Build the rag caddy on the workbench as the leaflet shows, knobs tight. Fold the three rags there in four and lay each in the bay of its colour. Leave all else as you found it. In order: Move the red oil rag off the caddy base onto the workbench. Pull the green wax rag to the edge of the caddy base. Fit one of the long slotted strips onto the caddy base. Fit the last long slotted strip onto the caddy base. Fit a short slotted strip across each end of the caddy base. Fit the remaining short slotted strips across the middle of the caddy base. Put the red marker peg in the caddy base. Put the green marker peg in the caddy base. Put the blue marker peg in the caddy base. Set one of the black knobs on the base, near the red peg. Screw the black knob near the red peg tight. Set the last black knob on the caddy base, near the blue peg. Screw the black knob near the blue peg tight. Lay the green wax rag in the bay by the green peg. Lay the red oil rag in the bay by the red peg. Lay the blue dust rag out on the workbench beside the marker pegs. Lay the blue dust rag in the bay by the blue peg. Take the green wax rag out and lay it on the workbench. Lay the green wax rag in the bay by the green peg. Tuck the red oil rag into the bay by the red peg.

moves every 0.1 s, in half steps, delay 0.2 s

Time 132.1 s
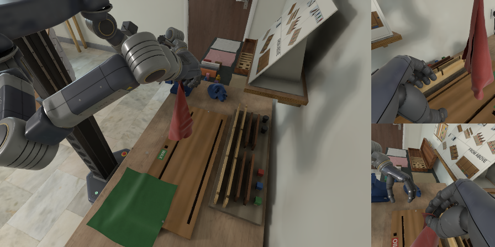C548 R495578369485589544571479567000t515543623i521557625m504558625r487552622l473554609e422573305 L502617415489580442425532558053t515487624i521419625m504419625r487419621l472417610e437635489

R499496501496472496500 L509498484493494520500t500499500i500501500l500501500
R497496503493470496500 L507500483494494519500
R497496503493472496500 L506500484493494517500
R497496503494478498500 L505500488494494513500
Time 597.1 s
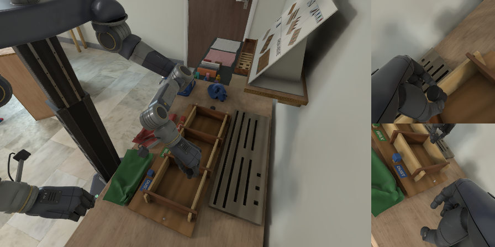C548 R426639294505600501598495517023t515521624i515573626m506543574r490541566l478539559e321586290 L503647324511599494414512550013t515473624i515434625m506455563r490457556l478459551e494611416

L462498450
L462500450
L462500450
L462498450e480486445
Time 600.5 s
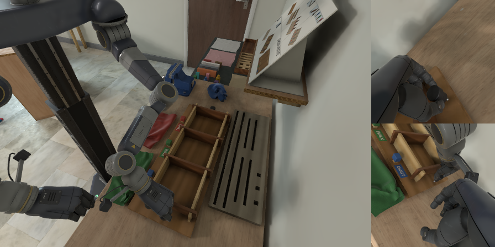C548 R426639294505600501598495517023t515521624i515573626m506543574r490541566l478539559e321586290 L483663296512599495415513550013t516473624i515434625m506455563r490457556l478459551e479611388

L499502501t500486496
L499502501
L497502503
L499502504
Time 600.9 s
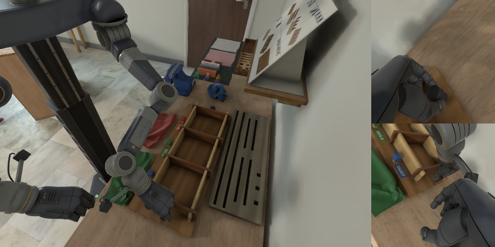C548 R426639294505600501598495517023t515521624i515573626m506543574r490541566l478539559e321586290 L483664296512599495414513550013t516473624i515434625m506455563r490457556l478459551e479611388

L500502503
L500502503
L500504503
L500504503
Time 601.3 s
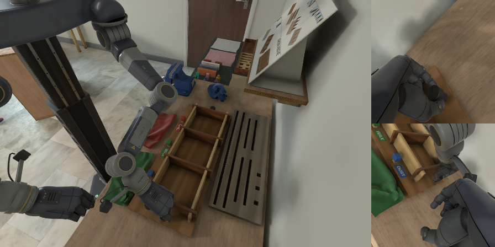C548 R426639294505600501598495517023t515521624i515573626m506543574r490541566l478539559e321586290 L483664296512599495414513550013t516473624i515434625m506455563r490457556l478459551e479612388

hold
L497502503
L499504504
L500504503
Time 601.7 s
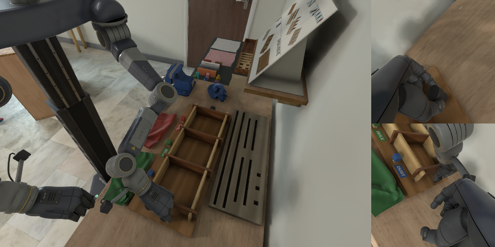C548 R426639294505600501598495517023t515521624i515573626m506543574r490541566l478539559e321586290 L483665296512599495414513550013t516473624i515434625m506455563r490457556l478459551e478612388

L500502503
L499502501
L499502504t500487497i502515496
L499504504
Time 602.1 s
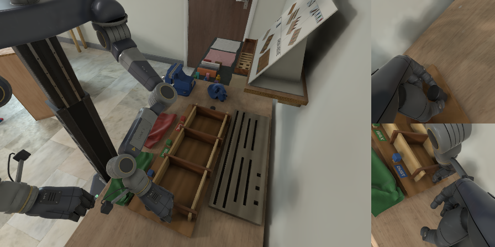C548 R426639294505600501598495517023t515521624i515573626m506543574r490541566l478539559e321586290 L483666296512599495414513550013t516472624i515434625m506455563r490457556l478459551e478612388

hold
L500506503
L500498503
hold
L500500503
hold
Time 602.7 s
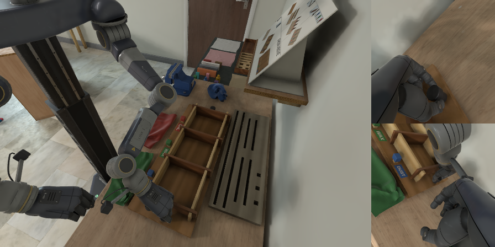C548 R426639294505600501598495517023t515521624i515573626m506543574r490541566l478539559e321586290 L483666296512599495414513550013t516472624i515433625m506455563r490457556l478459551e478612388

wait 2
Lt500492498i501508498
Lt500499500i500501500
Lt500501500i500499500
Lt500503500i500498500
Lt500504500i500497500
Lt500504500i500496500
L499498501500500500500i500497500m500500502r500501501l500501501
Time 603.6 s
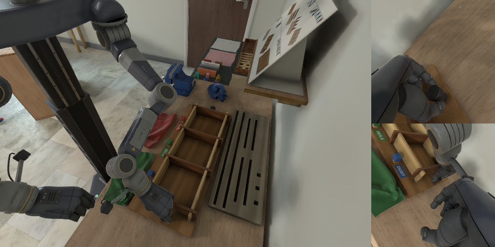C548 R426639294505600501598495517023t515521624i515573626m506543574r490541566l478539559e321586290 L483666296512599495414513550017t516475624i515431626m506455563r490457556l478459551e478613388

Lm500501506r500501502l500501504
Lm500500506r500502506l500501503
Lm500500506r500501504l501501505
Lm500500505r500503504l501501504
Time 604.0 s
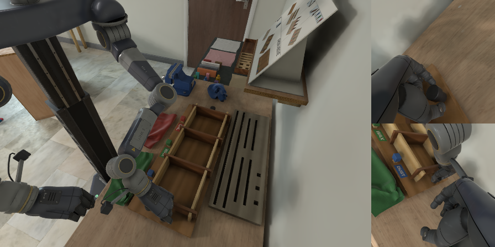C548 R426639294505600501598495517023t515521624i515573626m506543574r490541566l478539559e321586290 L483667296512599495414512550021t516478624i515428626m506456567r490458558l478460554e478612388

Lm500500502r500502503l501501504
Lm500500502r500501503l500500502
Lm500500502
Ll500500501
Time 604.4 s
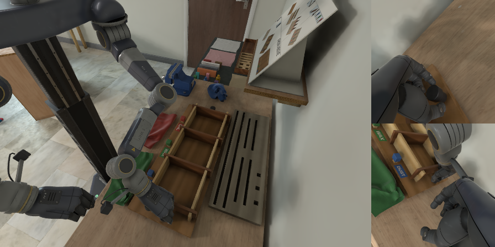C548 R426639294505600501598495517023t515521624i515573626m506543574r490541566l478539559e321586290 L483666296512599495414512550021t516478624i515427626m506456572r490461564l479461559e478612388

L500498503501500501500r500499501
L500498503503500505500r500499501
L501500501503500508500r500499501
L501500501503500511500
L501498501503500511500
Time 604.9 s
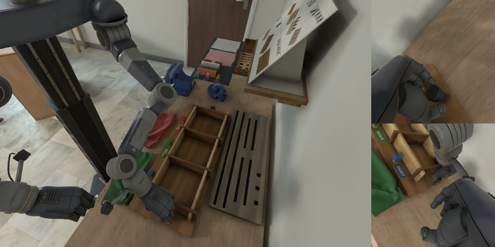C548 R426639294505600501598495517023t515521624i515573626m506543574r490541566l478539559e321586290 L483666296509600497414509551021t516478624i515427626m506456574r490460565l478461560e478612387

L503498503505500510500
L501498501503500508500
hold
hold
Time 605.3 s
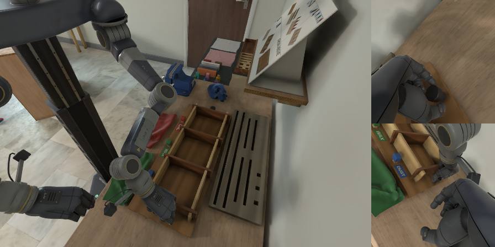C548 R426639294505600501598495517023t515521624i515573626m506543574r490541566l478539559e321586290 L483667296501600500414501551021t516478624i515427626m506456574r490460566l478461560e478611387

hold
L500500506
L503500508
hold
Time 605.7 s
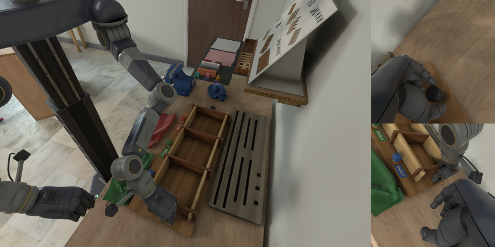C548 R426639294505600501598495517023t515521624i515573626m506543574r490541566l478539559e321586290 L483667296500600500414500551021t516478624i515427626m506456574r490460566l478461560e478611387

hold
hold
Lt500496500i500505500
Lt500495500i500506500
L500498503i500506500
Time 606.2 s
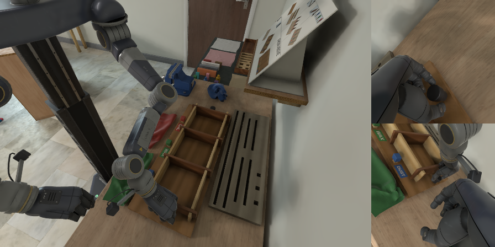C548 R426639294505600501598495517023t515521624i515573626m506543574r490541566l478539559e321586290 L484667296500600500414500551020t516477624i515428626m506456574r490460566l478461560e478612387

Lt499496500i500506500
Lt499498499i500504499
Lt500493498i501508497m500500498r500500498l501500498
Lt501489497i502511496m500500497r500500497
Lm500500497r500500497l501500497
Lm500500497r500500497
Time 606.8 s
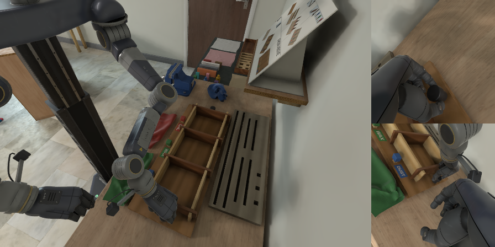C548 R426639294505600501598495517023t515521624i515573626m506543574r490541566l478539559e321586290 L484667296500600500414500551014t515474624i515434625m506456573r490460565l479461559e478612387

Lm500500497r500500497l501500497
Lm500500497r500500497
Lm500500497r500500497l500500498
Lm500500497r500499497l500500498
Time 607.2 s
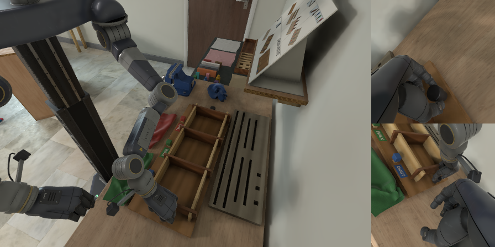C548 R426639294505600501598495517023t515521624i515573626m506543574r490541566l478539559e321586290 L484667296500600500414500551014t516474624i516434625m507456569r490460561l479461555e478612387

hold
Lm500500497l500499498
Lr499499499
hold
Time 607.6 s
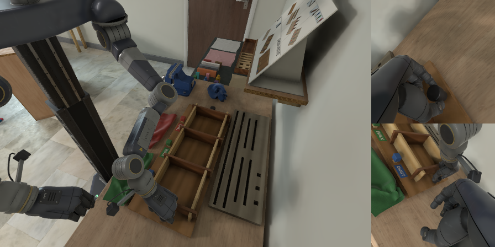C548 R426639294505600501598495517023t515521624i515573626m506543574r490541566l478539559e321586290 L484667296500600500414500551014t516474624i516434625m507456565r490459558l479461553e478612387

Lt501489498m500499499r500499499l500499499
hold
hold
Lr499499499l500499500
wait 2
Lt501494499i501506499m500500501r500501501l500501501
Lt500504500i500496500m500500502r501501502
Lt500505500i500495500m500500503r501501503l501501502
Li499496500l501500502
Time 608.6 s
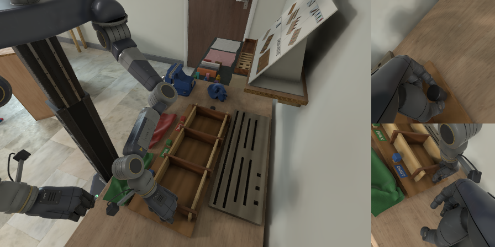C548 R426639294505600501598495517023t515521624i515573626m506543574r490541566l478539559e321586290 L484667296500600500414500551015t516474624i516433625m507455563r490458557l478459552e478612387

Lt502502500m500500502r500500502l501500502
Li499500500m500500502
Lt501498500i499502500r500500502l500500501
Lt500494499i500506499m500500502
Lt500487498i501512498l500500501
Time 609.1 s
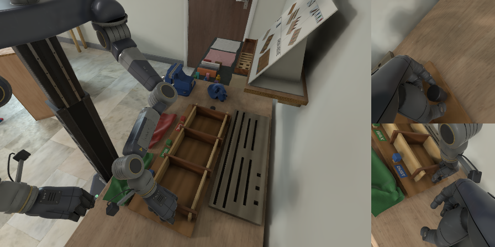C548 R426639294505600501598495517023t515521624i515573626m506543574r490541566l478539559e321586290 L484667296500600500414500551021t517478624i515429625m507455567r490459560l479459554e478611387

Lt500485497i502515497
Lt497487497i502514497
Li503513497r500500501
Lt496487497i504514496m500500501
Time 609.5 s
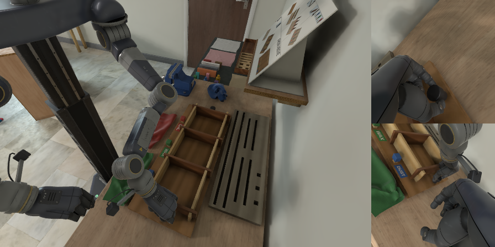C548 R426639294505600501598495517023t515521624i515573626m506543574r490541566l478539559e321586290 L484667296500600500414500551013t517473624i515434625m507455569r491459561l478459555e478612387

Lt496486497i505514496l500501501
Lt496484497i505514496
Lt496483497i504515496
Lt498482497i503516496
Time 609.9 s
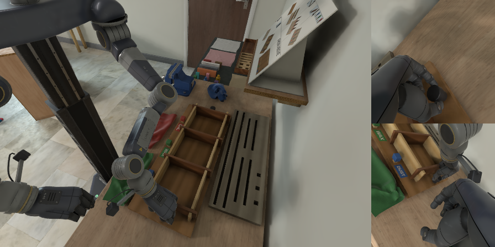C548 R426639294505600501598495517023t515521624i515573626m506543574r490541566l478539559e321586290 L484667296500600500414500551013t512473624i520434625m507455569r491459562l478460556e478611387

Lt499482498i501516496
Li499515496
Lt497498500i503501500
Lt496501500i504498500
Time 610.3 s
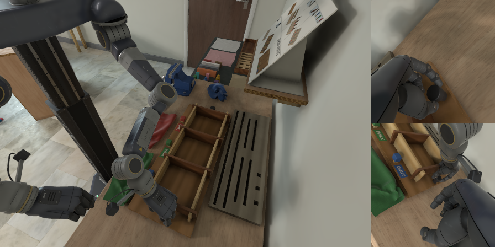C548 R426639294505600501598495517023t515521624i515573626m506543574r490541566l478539559e321586290 L484667296500600500414500551005t502468624i529440625m507455569r491459562l478460556e478611387

Lt496503500i503497500
Lt501505500i499494500
Lt509508500i491492500
Lt517508500i485492500
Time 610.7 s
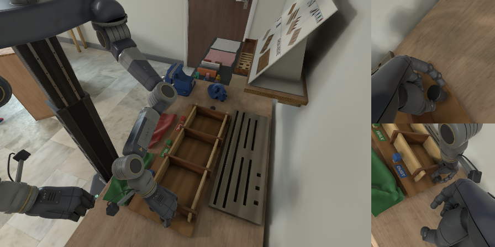C548 R426639294505600501598495517023t515521624i515573626m506543574r490541566l478539559e321586290 L484667296500600500414500551007t497469624i533438625m507455569r491459562l478460556e478612387

Lt517506500i485495500
Lt510499499i491502499
Lt504491498i498510498
Lt501485497i501515497
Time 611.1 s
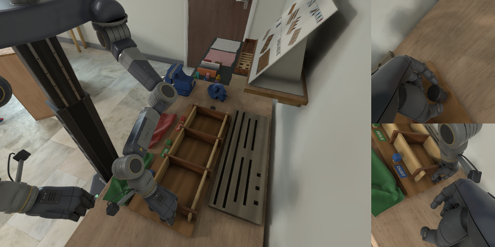C548 R426639294505600501598495517023t515521624i515573626m506543574r490541566l478539559e321586290 L484667296500600500414500551020t516477625i516429625m507455569r491459562l478460556e478612387

Lt497486497i502514497
hold
Lt496487497i503513497
Lt496486497i504514496
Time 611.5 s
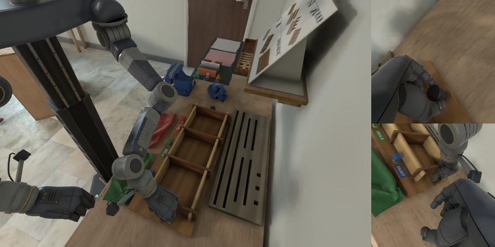C548 R426639294505600501598495517023t515521624i515573626m506543574r490541566l478539559e321586290 L484667296500600500414500551013t516473624i515434625m507455569r491459562l478460556e478612387

Lt495485497i505514496
Lt496484497i505515496
Lt497483497i504515496
Lt499482497i502516496
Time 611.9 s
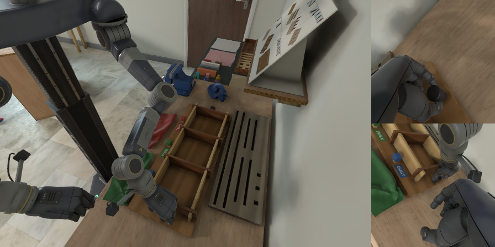C548 R426639294505600501598495517023t515521624i515573626m506543574r490541566l478539559e321586290 L484667296500600500414500551012t510472624i521435625m507455569r491459562l478460556e478611387

Lt501482498i500515496
Lt496496500i504503500
Lt495499500i504499500
Lt495501500i504497500
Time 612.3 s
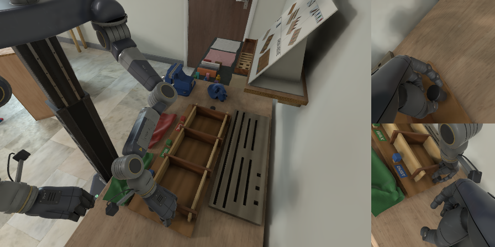C548 R426639294505600501598495517023t515521624i515573626m506543574r490541566l478539559e321586290 L484667296500600500414500551005t502468625i529440625m507455569r491459562l478460556e478611387

Lt499503500i501496500
Lt506507500i494493500
Lt514509500i486492500
Lt517508499i483494500
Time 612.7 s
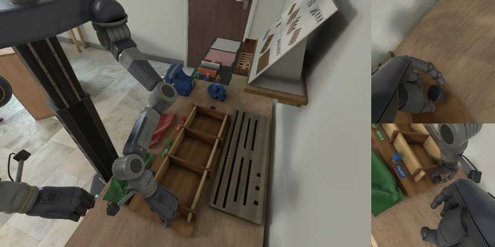C548 R426639294505600501598495517023t515521624i515573626m506543574r490541566l478539559e321586290 L484667296500600500414500551009t498470625i533436625m507455569r491459562l478460556e478612387

Lt513502499i489499500
Lt507494499i496506499
Lt502487498i501513498
Lt501485497i502515497
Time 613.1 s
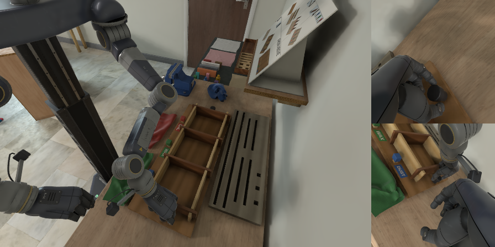C548 R426639294505600501598495517023t515521624i515573626m506543574r490541566l478539559e321586290 L484667296500600500414500551019t516476624i515430625m507455569r491459562l478460556e478612387

Lt497487497
Lt496487497i502513496
Lt496486497i504514496
Lt496485497i505514496
